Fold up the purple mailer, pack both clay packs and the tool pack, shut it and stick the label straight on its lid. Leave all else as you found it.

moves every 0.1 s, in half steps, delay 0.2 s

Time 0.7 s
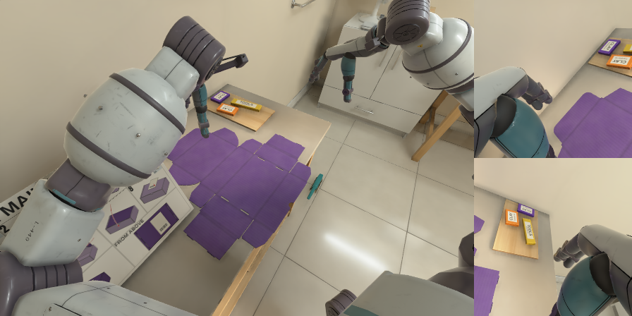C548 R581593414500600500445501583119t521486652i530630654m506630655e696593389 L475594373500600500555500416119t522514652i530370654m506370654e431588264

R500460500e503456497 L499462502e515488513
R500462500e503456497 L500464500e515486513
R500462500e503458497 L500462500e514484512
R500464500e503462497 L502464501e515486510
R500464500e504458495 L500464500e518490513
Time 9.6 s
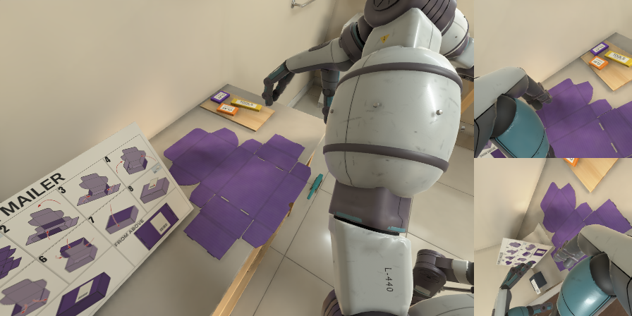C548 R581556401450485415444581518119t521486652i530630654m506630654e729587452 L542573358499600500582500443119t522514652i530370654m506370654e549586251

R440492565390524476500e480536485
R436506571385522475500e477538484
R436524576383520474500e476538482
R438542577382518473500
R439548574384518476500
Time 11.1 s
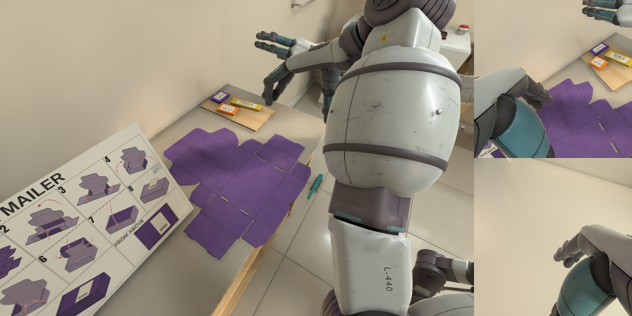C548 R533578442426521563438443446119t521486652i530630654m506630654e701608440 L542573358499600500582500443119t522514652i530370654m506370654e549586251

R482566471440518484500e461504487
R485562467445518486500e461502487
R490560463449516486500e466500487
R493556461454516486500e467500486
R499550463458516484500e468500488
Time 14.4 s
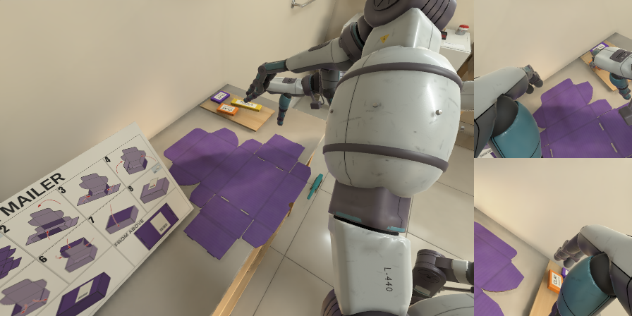C548 R531619417467593518418462543119t521483651i530633652m506632654e677610431 L542573358500600500582500443119t521545630i530341631m506340631e549586251

Rt499489489i500510489
Ri500504495m500507493
hold
Rt500499498m500501499
Rt500506504i500499501m500499501 Lt500499501i500500501m500501501
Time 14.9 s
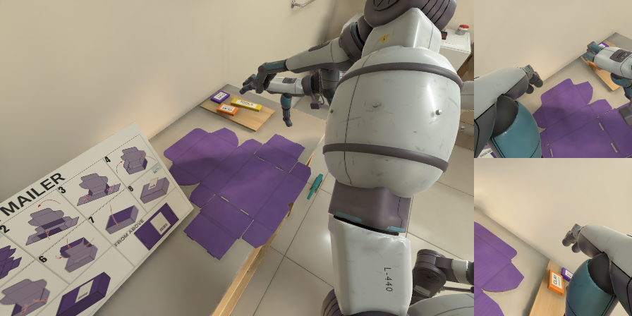C548 R531619417467593518418462543119t521457633i530658632m506659633e677610431 L542573358500600500582500443119t521545630i530341631m506340631e549586251

R500504500t500505503i500496504m500495504 L482514499502502504500t500495504i500504504m500504504e497488475
R500508500t500505504i500495505m500494505 L460532499502504508500t500494505i500506506m500505506e496482449
R499510498t500505506i500492507m500492507 L445542495502504510500t500492508i500508507m500508507e502494446
R499510498t500508507i500491508m500491508 L443544495502506510500t500490508i500509508m500509508
R500512500t500511508i500489509m500490509 L442546498502506510500t500489509i500511509m500511509
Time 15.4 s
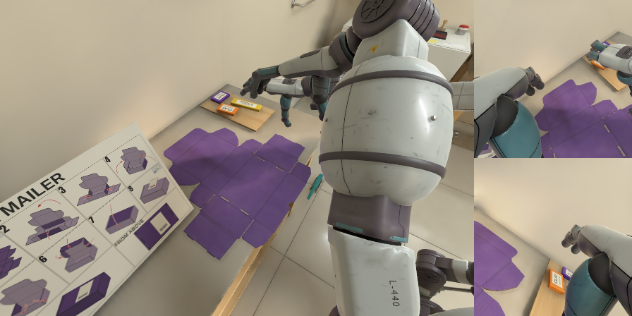C548 R531620417467593518418462543119t521461634i530655635m506655636e677610431 L537577358496600500581504442119t521540634i530345635m506344636e548584246

R501512502t500510507i500489509m500489509 L442548498503506512500t500490507i500511509m500511509
R501510502i500489508m500489508 L443546495503504512500i500511508m500511508
R502510499t500503502i500489507m500489507 L443546495503504512500t500496502i500511507m500511507
R500510500t500502501i500489506m500489506 L443546495503506512500t500497501i500512506m500511506
R500510500t500503501i500489505m500489504 L444548497505506511500t500497502i500508504m500511504
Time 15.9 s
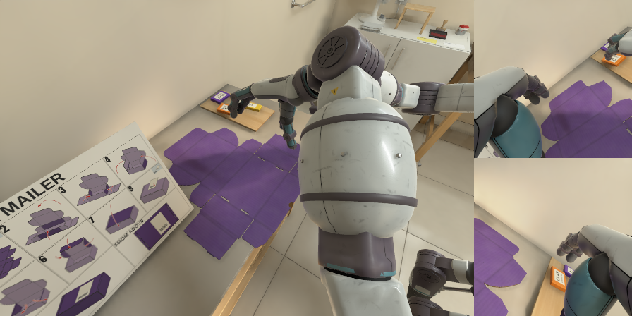C548 R531623417467593518418462543119t521475646i530639648m506639649e678611430 L521589357487599502577512438119t521526645i530361649m506361650e551588237

R500510500t500506503i500489503m500489502 L444546497505506511500t500494503i500507503m500511502
R499512498t500508505i500490502m500489501 L441546496503504512500t500492505i500508502m500511501e508510474
R500512500t500509505i500491500m500490500 L444546497503504512500t500490505i500510501m500511500
R500512500t500510504i500495500m500490500 L444546497503506512500t500489504i500510500m500510500
R500510500t500511503i500494500m500490500 L443546495503506512500t500489502i500510499m500510499
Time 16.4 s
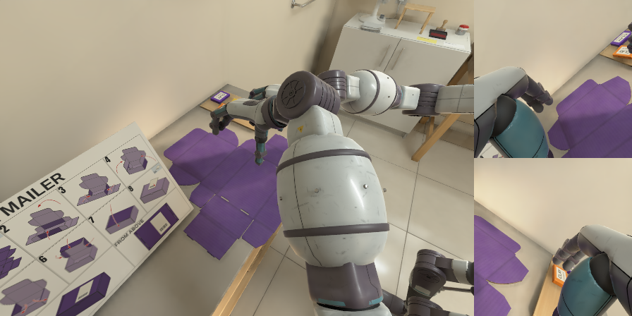C548 R531625417467593518418462543119t521481649i530623655m506623654e679613429 L506601357478597505573520435119t521519649i530374655m506377655e553592230

R500510500t500511501i500493500m500495500 L443546495503506512500t500489501i500510500m500505500
R500512500t500509500i500490500m500495500 L444548497503504512500t500489500i500510500m500505500
R500512500t500509500i500490500m500493500 L442546498503504512500i500510500m500507500
R500510500t500509500i500490500m500490500 L442548498503506512500t500495499i500511500m500510500
R500510500t500510500i500489500m500489500 L441546496503506512500t500494500i500511500m500511500
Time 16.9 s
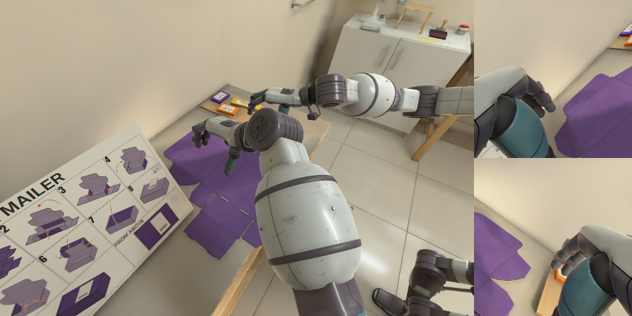C548 R531629416467593518418462543090t521499653i530609655m506610654e679614429 L489614356468594508567528431087t521499654i530393655m506390655e556596226

R500510500t500511500i500489500m500489500 L443546495503504512500t500491500i500511500m500511500e505508498
R500510500t500511500i500489500m500489500 L443546495503504512500t500489500i500511500m500510500
R500510500t500511500i500489500m500489500 L443546495503506512500t500489500i500511500m500510500
R500514500t500510500i500489500m500489500 L444548497502506510500t500489500i500505500m500511500
R500508500t500510500i500495500m500495500 L460532499502504508500t500489500i500505500m500505500
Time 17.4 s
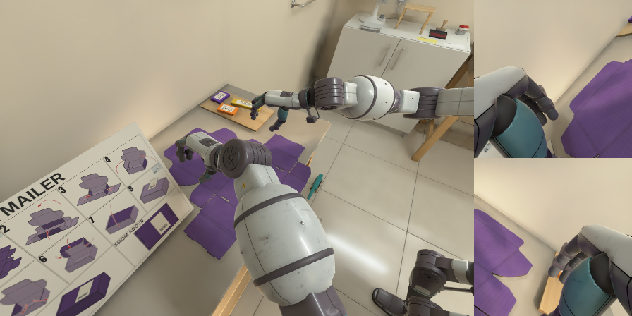C548 R531631416467593518418462543057t521515653i530592655m506593655e680615428 L473626355460591512560536429058t521488653i530410655m506407655e557599226

Rt500511500i500495500m500495500 Lt500489500i500504500m500505500
Rt500511500 L498500501t500489500m500503500
Rt500503499i500495499 Lt500499500m500501500
Rt500501500i500499500 Lt501492498i500507498m500505499
R500502500t500502500 Lt500498500i501500500m500501500
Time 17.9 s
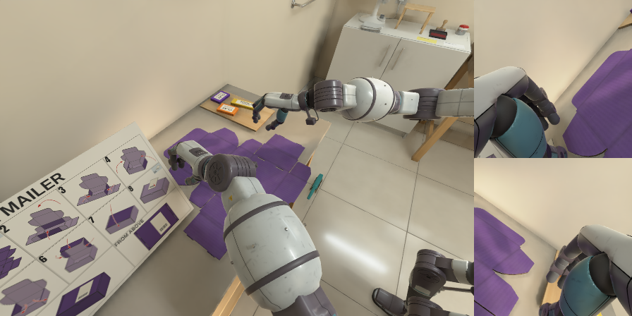C548 R531633416467593518418462543031t521530654i529582655m506583655e680616428 L466632355456589514557539427033t521471653i529418655m506417655e558601227

R500512500t501505499i500498499m500498499 L500512500t500496500i500499500
R498526501t500501500i500501500m500499500e504504498 L497526499t500500501i500498500m500499500
R498534501t500501500m500501500 L497534499t501491498i500506499m500503499
R499534503t500501501m500501501 L496536500t500498500i500499500m499500500
R498526501 L497524499m500499500
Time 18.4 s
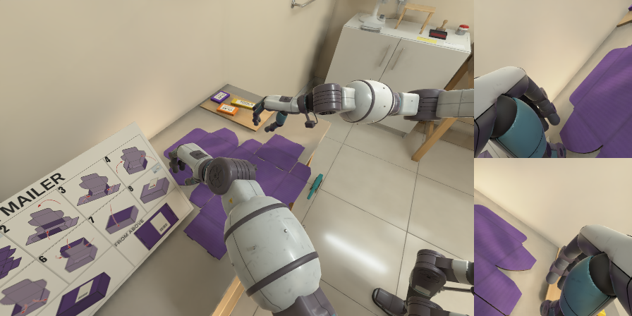C548 R531637416467593518418462543027t522533653i529580654m506581654e681617427 L466635355456589514557539427028t522468653i530420654m506418654e559602228

Rt500501500 Li500496501
L500500500
hold
hold
R502512499 L500510500
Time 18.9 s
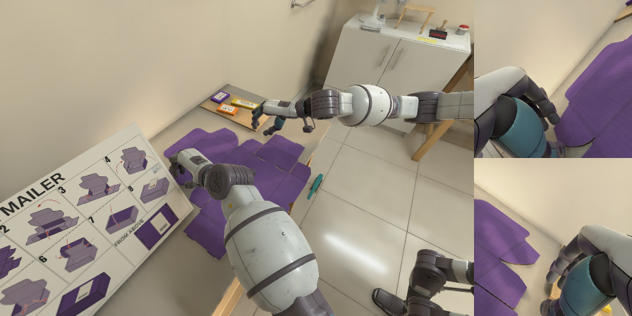C548 R531641417467593518418462543027t522534653i529582655m506582655e681618426 L466639355456589514557539427027t522466653i530418655m506418654e560604228

R504526498 L500524500
R504530498 L500530500
R502524499 L500526500
R500520500 L500520500
Rt500496501 Lt501503501
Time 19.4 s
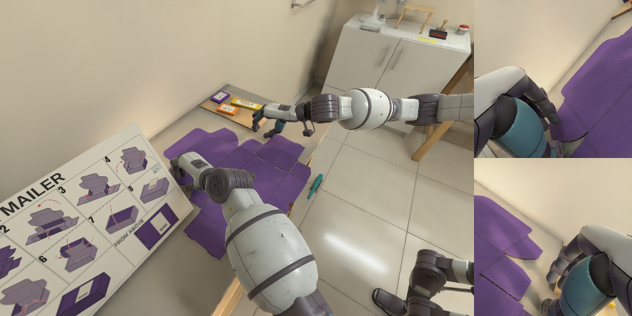C548 R532644416467593518418462543026t522536653i529582655m506582655e683620425 L466643355456589514557539427026t521465653i530418655m506418654e560606229

hold
Rt500493502 Lt502506501
Lt502506502
R500514500t500492502 L500512500t502507502
R506508495t500491502 L508506498t503508502
R516506491t500489502e516500506 L520504495t503509502
R527504488t500488502 L533502489t503510502
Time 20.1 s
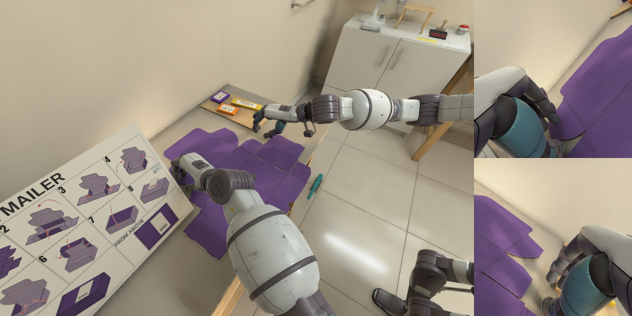C548 R532645416467593518418462543023t521539652i529582655m506582655e683621425 L467643355456589514557539427023t520462652i530418655m506418654e561607228

R534506489500498500500t500487502 L540504486500498500500t503510502
R539508489 L541506484t503509502e513508470
R539508489499498498500t499489502 L543508485500498500500t503509501e514506467
R539510489499498498500t499489502 L544508482500496500500
R539510489 L544508482t503509501
